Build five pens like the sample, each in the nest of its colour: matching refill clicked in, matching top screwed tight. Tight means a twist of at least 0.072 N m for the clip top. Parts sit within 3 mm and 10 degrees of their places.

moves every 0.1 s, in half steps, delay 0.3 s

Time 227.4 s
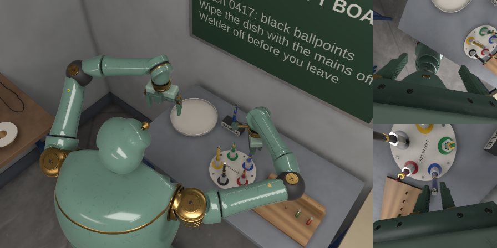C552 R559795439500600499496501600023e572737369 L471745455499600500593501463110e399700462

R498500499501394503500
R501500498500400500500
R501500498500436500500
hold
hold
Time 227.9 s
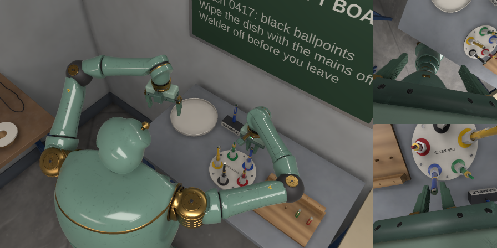C552 R559795439500600499415500553023e572740369 L471745455500600500593501463110e399700462

hold
R500498500500500500478
hold
hold
R498500499
R498500499500524500500
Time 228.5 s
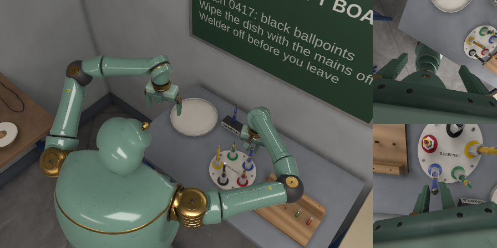C552 R559795439500600499407501536013e572741369 L471745455499600500593501463110e399700462

R498500499500566500500
R498500499500594500500e500484500
R500500500500604500500
R500500500500608500500
R498500499501608498500
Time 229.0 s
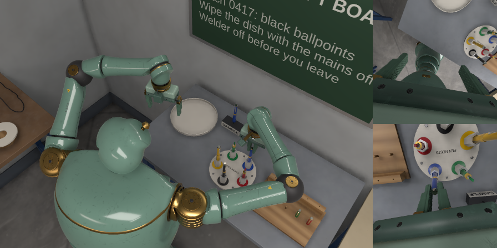C552 R559795439500600499422501563013e572740369 L471745455499600500593501463110e399700462

R498500499501606498500
R500500500500606500500
R500500500500608500500e498480499
R500500500500606500500
R500500500500606500500
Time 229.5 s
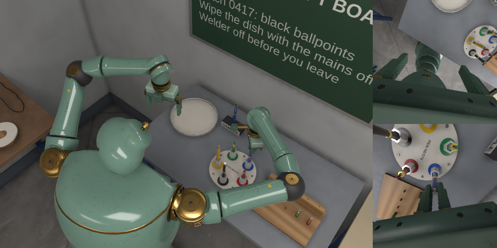C552 R559795439500600499509501600013e572737369 L471745455499600500593501463110e399700462

R500500500500608500500
R500500500500606500500
R500500500500606500500
R498500499500608500500
R500500500500608500500e498478504
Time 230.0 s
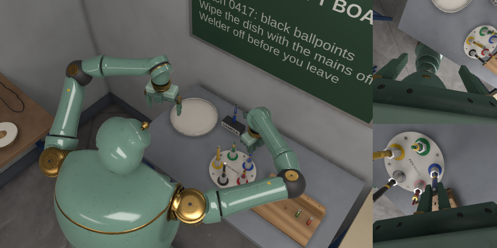C552 R559795439500600499588500548013e572733369 L471745455499600500593501463110e399700462

R500500500500606500500
R500500500500608500500
R498500499500606500500
R498500499500606500500
R500500500500608500500
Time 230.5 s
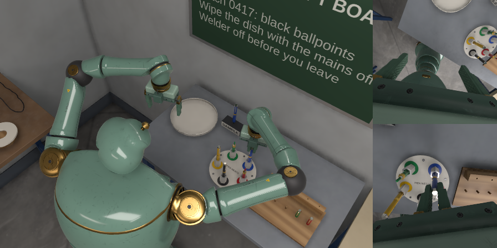C552 R559795439500600499589500454013e571728369 L471745455499600500593501463110e399700462

R500500500500608500500
R500500500500606500500e498494504
R498500499500606500500
R498500499500582500500
R498500499500544500500
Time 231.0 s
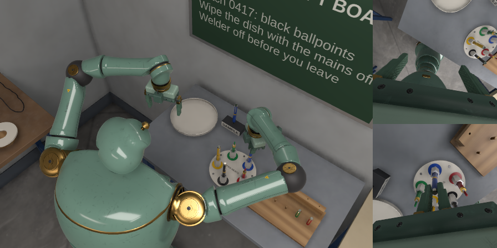C552 R559795439500600499511499401013e570725370 L471745455499600500593501463110e399700462

hold
hold
R500500500500498500510
hold
hold
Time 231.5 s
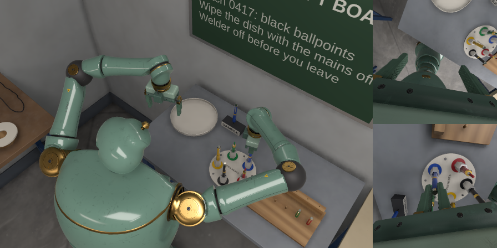C552 R559795439500600499464499407013e570723370 L471745455499600500593501463110e399700462

R498498499
R498498499500494500500
R500498500500458500500
R501500498500418500500
R501500498500398500500
R498498499502392501500
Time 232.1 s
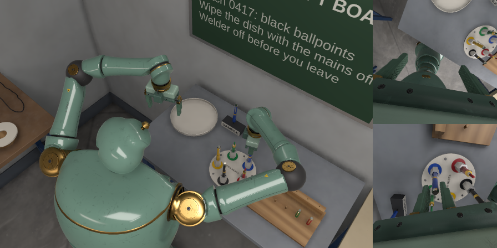C552 R559795439500600499466499406023e570723371 L471745455499600500593501463110e399700462

R498498499499392502500
R498500499500392500500
R500500500500394500500
R501500498500392500500
R498498499500394500500
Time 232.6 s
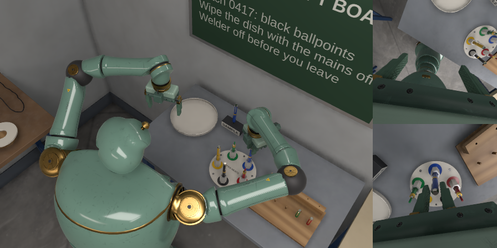C552 R559795439500600499550499414023e571728370 L471745455500600500593501463110e399700462

R498498499500394500500e501508503
R500498500500394500500
R500500500500392500500
R500500500500394500500
R499500497500394500500
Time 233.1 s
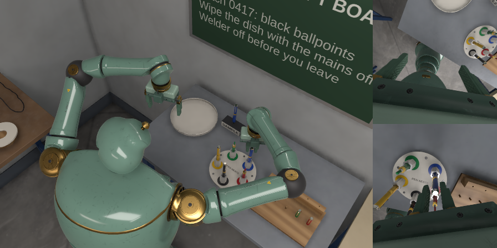C552 R559795439500600499600500494023e572732369 L471745455500600500593501463110e399700462

R499500497500394500500
R499500497500392500500
R500498500500392500500e500508500
R500498500500394500500
R498500499500394500500
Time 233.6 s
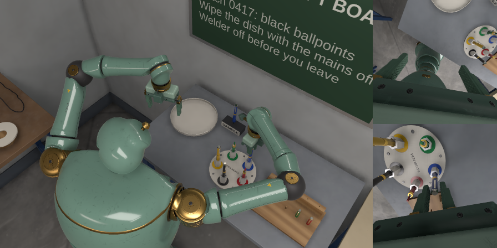C552 R559795439500600499561500579023e572736369 L471745455500600500593501463110e399700462

R498500499500394500500
R500498500500394500500
R500498500500394500500
R498500499502394501500
R498500499502394501500e500508500
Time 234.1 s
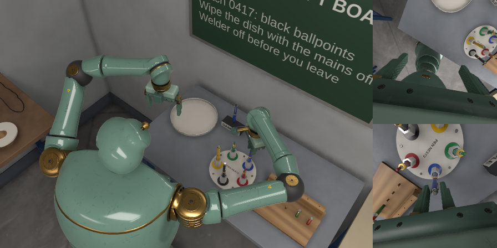C552 R559795439500600499467501594023e572739369 L471745455499600500593501463110e399700462

R501500498500394500500
R500498500500394500500
R498498499500394500500
R498500499500400500500
R498500499500438500500
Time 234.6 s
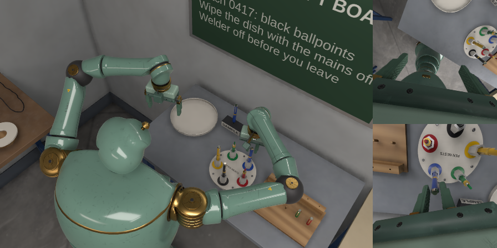C552 R559795439501600499403501525023e572742369 L471745455499600500593501463110e399700462

R500498500500476500500
hold
hold
R498500499500502500477
hold
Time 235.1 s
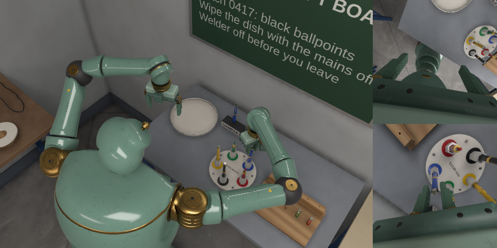C552 R559795439501600499409500459023e572745369 L471745455499600500593501463110e399700462

hold
hold
R501498498500508500500
R501498498500544500500
R501500498500582500500
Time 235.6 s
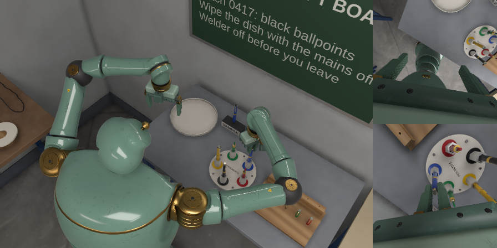C552 R559795439501600499409500459013e572745369 L471745455499600500593501463110e399700462

R498500499500602500500
R498498499500608500500
R498498499500606500500e501480498
R498498499500606500500
R498498499500608500500
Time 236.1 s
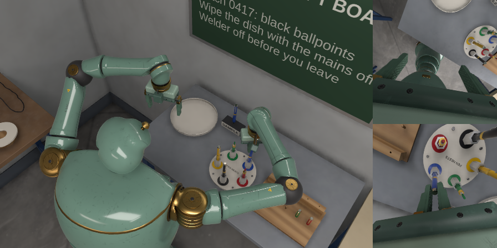C552 R559795439500600499400500509013e572744369 L471745455499600500593501463110e399700462

R498498499500608500500
R500498500500606500500
R500498500500604500500
R498498499500606500500
R498498499500606500500
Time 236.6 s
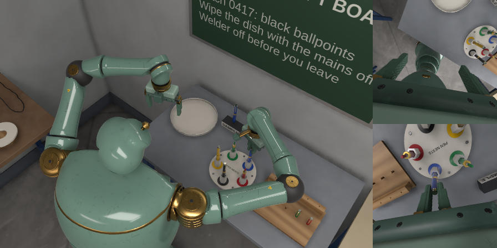C552 R559795439500600499453501588013e572740369 L471745455499600500593501463110e399700462

R498498499500606500500e498480504
R500498500500606500500
R500498500500606500500
R500500500500606500500
R498500499500606500500
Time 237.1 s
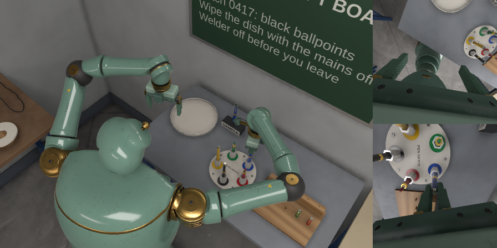C552 R559795439500600499546501589013e572736369 L471745455499600500593501463110e399700462

R498498499500606500500
R500498500500608500500
R500498500500608500500
R500498500500608500500e498482504
R498498499501606498500
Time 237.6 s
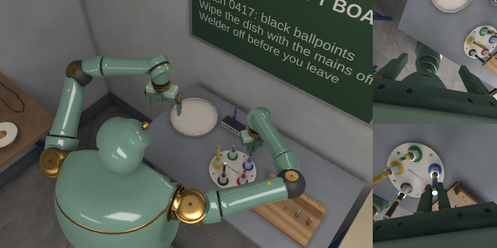C552 R559795439500600499599500511013e572733369 L471745455499600500593501463110e399700462

R498498499501606498500
R500498500500606500500
R500498500500606500500
R500498500500606500500
R498500499501606498500e496478500
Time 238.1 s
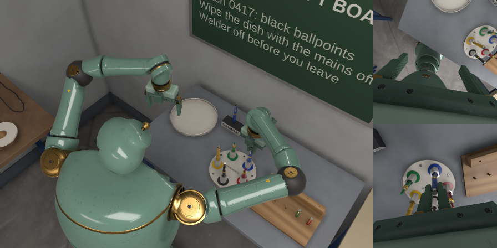C552 R559796439501600499564499423013e571729369 L471745455499600500593501463110e399700462

R498500499501598498500
R500498500500562500500
R500498500500524500500
hold
hold
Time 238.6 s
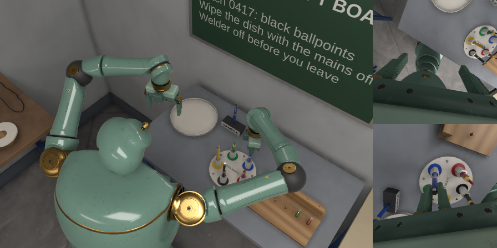C552 R559796439501600499474499403013e570724370 L471745455500600500593501463110e399700462

R500498500500500500510
hold
hold
hold
R499500497500492500500
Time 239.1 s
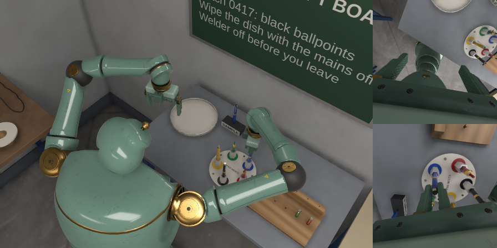C552 R559795439500600499464499407023e570724371 L471745455499600500593501463110e399700462

R499500497502456501500
R498500499502416501500
R500500500500398500500
R500498500500394500500
R498498499500394500500
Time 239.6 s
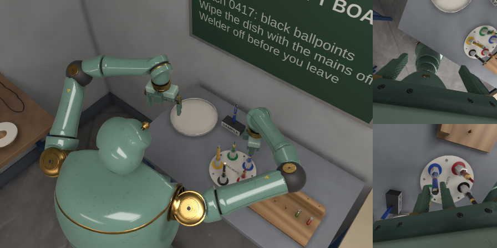C552 R559796439500600499485499401023e570725370 L471745455500600500593501463110e399700462

R499500497500394500500
R498500499500394500500e501510503
R500500500500394500500
R500498500500394500500
R501500498500394500500
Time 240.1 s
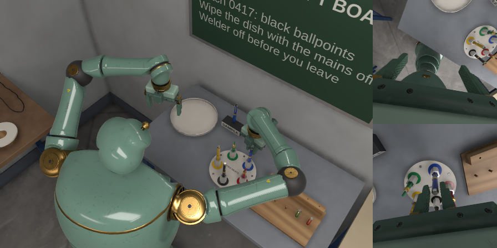C552 R559796439500600499573499432023e571730369 L471745455499600500593501463110e399700462

R500498500500392500500
R498498499500392500500
R498498499500392500500
R499500497500394500500e501508498
R501500498500394500500
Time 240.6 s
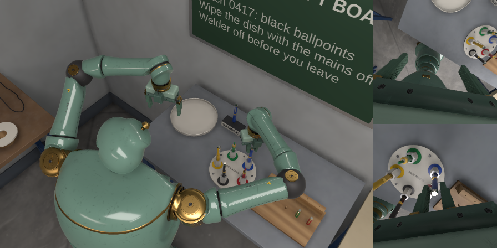C552 R559795440500600499597500523023e572733369 L471745455499600500593501463110e399700462

R500500500500392500500
R498500499500394500500
R498498499500396500500
R500498500500394500500
R500500500500392500500
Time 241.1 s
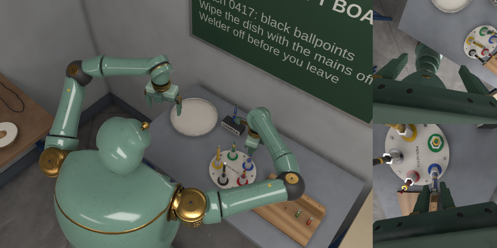C552 R559796439500600499535501594023e572736369 L471745455499600500593501463110e399700462

R498500499500392500500
R499500497500394500500e501506498
R499500497502394501500
R500498500501392503500
R500498500500394500500
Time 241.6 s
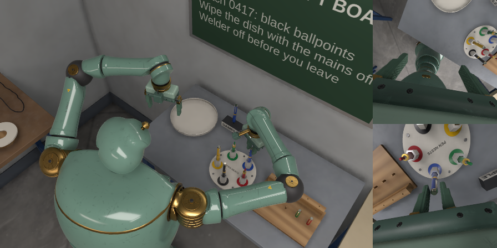C552 R559796439501600499441501581023e572741369 L471745455499600500593501463110e399700462

R498498499500392500500
R498500499500394500500
R500500500500402500500
R500500500500438500500
R498498499500476500500
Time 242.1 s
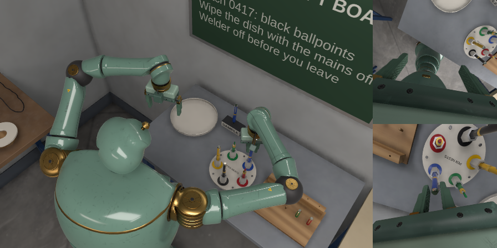C552 R559795439500600499400500496023e572743369 L471745455500600500593501463110e399700462

hold
hold
R501500498500502500478
hold
R500500500500500500500
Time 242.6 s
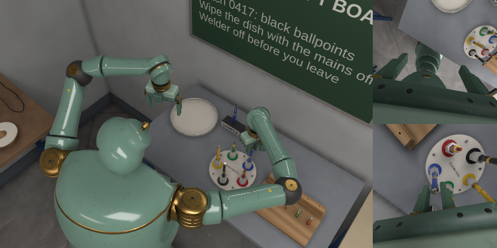C552 R559795439501600499409500459023e572745369 L471745455499600500593501463110e399700462

R500498500
R500498500500506500500
R500498500500542500500
R500498500501582498500
R498498499501602498500e501482498
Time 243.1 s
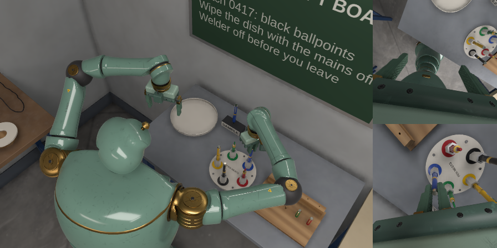C552 R559796439500600499408500460013e572746369 L471745455499600500593501463110e399700462

R500498500501606498500
R500498500500604500500
R500500500500604500500
R498500499500606500500
R498498499501604498500
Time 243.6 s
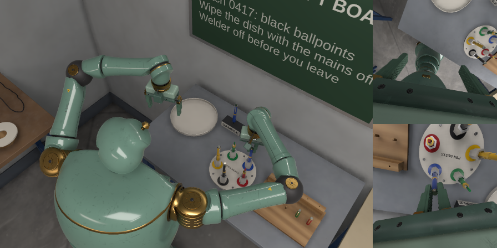C552 R559796439500600499407501536013e572743369 L471745455499600500593501463110e399700462

R498498499500604500500
R500498500500606500500e499482502
R500498500500606500500
R498498499500604500500
R498498499500604500500
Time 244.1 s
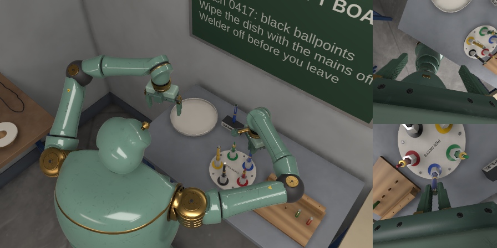C552 R559796439500600499476501597013e572740369 L471745455499600500593501463110e399700462

R498498499500604500500
R498498499500604500500
R498498499500604500500
R500498500500606500500e497478505
R500500500500606500500
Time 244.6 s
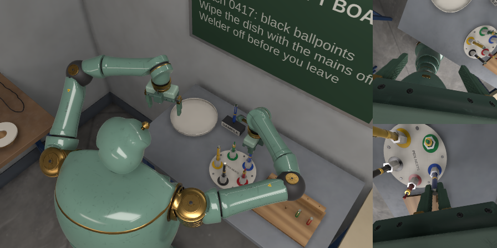C552 R559796439501600499566500575013e572736369 L471745455499600500593501463110e399700462

R500498500500604500500
R498498499500602500500
R498498499502592501500
R498498499502578501500
R500498500500560500500
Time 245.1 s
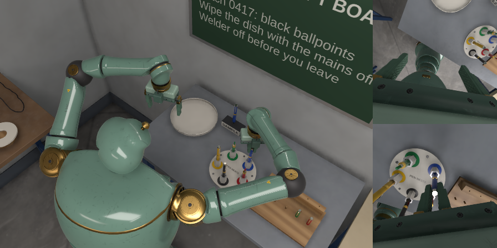C552 R559796439501600499599499488013e572732369 L471745455499600500593501463110e399700462

R499498502500542500500
R500498500500522500500
hold
hold
R498498499500502500511
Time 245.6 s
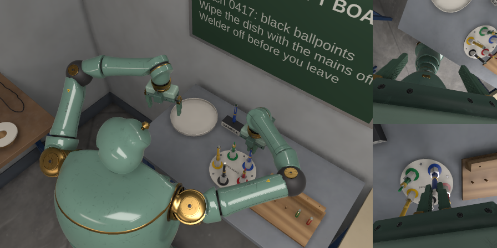C552 R559796439500600499577499437013e571730370 L471745455499600500593501463110e399700462

hold
hold
R500500500
R500496500
R501476498502498501500
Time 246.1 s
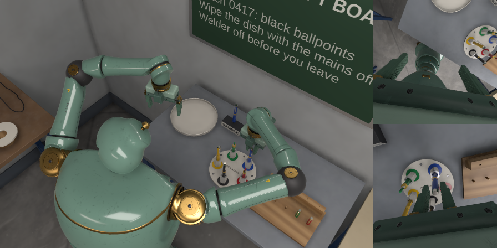C552 R559796439500600499576499435024e571730369 L471745455499600500593501463110e399700462

R502456496502490501500
R505456489502460501500
R512470481500430500500
R523486467501414498500
R531496455501408498500
R540504442500408500500
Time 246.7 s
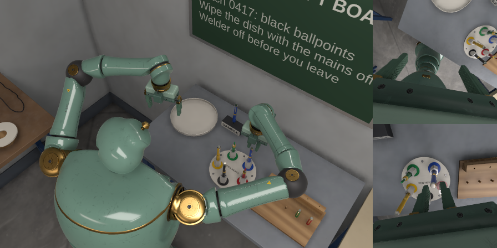C552 R560788438500600500587500451024e572728367 L471745455500600500593500463110e399700462

R547510432498408499500
R554514424498410499500
R556518419501410498500
R557522417501414498500
R556524419498416499500
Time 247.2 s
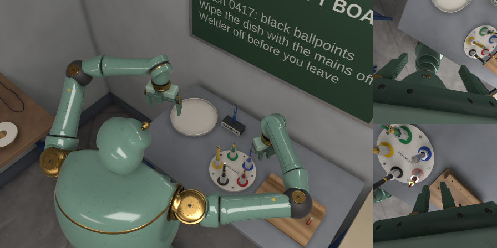C552 R570789424500600500594500533024e573734354 L471745455500600500593500463110e399700462

R557526421498416499500
R557530421501414498500
R555532420501414498500
R554532422499410497500e480520445 Le500500500
R549532428499408497500
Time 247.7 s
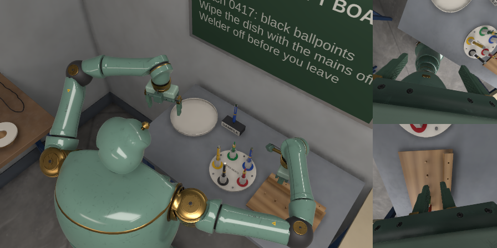C552 R585795402499600500543500590024e571740333 L471745455500600500593500463110e399700462

R544532439500408500500
R533532452500408500500
R524528465501414498500
R515520479499430497500e493512492
R508514488499448497500
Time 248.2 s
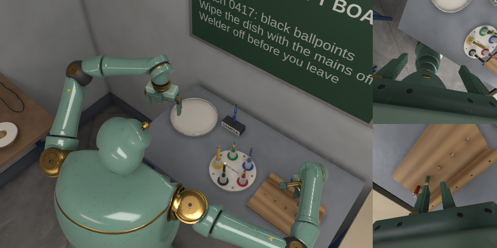C552 R598804384499600500463500593024e566745320 L471745455500600500593501463110e399700462

R502506496501472498500
hold
hold
R500498500500500500500
hold
